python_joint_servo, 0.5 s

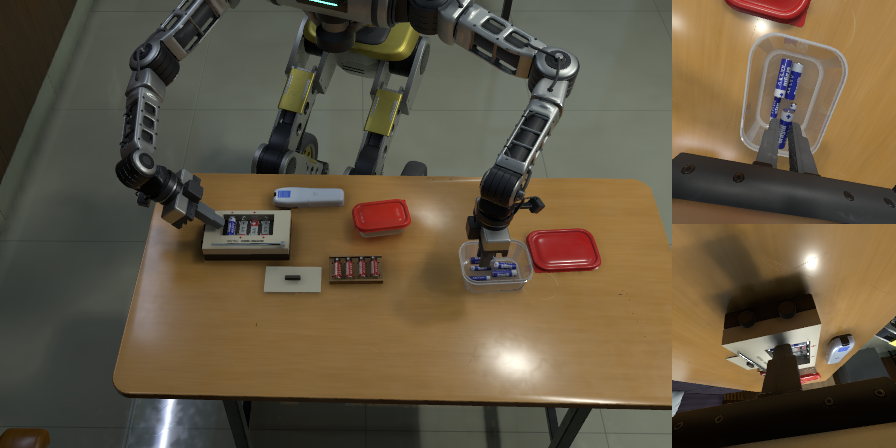R joints 68 20 -67 50 106 -84 -88, 536 -71 578, -22 61 -76, -94 -35 -1, 0. L joints 75 73 -83 83 87 -82 -56, 435 472 586, 0 0 -100, 91 41 0, 13. Torso joints 107. Base. Camera 1350 530 1755, -59 -24 -77, -36 93 -1
right.servo_j([1.180, 0.354, -1.174, 0.870, 1.842, -1.464, -1.538])
right.gripper.move(0.000)
left.servo_j([1.305, 1.282, -1.450, 1.455, 1.511, -1.427, -0.980])
left.gripper.move(0.013)
torso.move(0.107)
base.move(0.000, 0.000, 0.000)

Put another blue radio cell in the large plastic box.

right.servo_j([1.171, 0.348, -1.184, 0.857, 1.829, -1.456, -1.543])
left.servo_j([1.269, 1.252, -1.527, 1.415, 1.515, -1.316, -0.985])
left.gripper.move(0.028)
